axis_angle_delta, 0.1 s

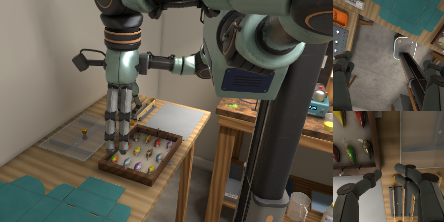R 392 -392 102, 0 0 -100, 92 -38 0, 23, tips 0 -21 146, 12 19 146, -12 20 147. L 320 324 460, -1 0 -100, 0 -100 0, 126, tips 0 75 145, 12 -74 147, -12 -74 147. Base. Camera 249 844 763, -1 -89 -46, -100 -2 7

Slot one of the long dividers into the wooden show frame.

right position: -0.3 0.1 0.1; rotation: -0.47 -0.87 0.14 0.3; gripper: 2.4; thumb: 0.0 0.0 0.0; index: 0.0 0.0 0.0; middle: 0.0 0.0 0.0
left position: -0.3 0.0 0.1; rotation: -0.48 -0.87 0.04 0.4
base: 2.1 -0.7 -0.8
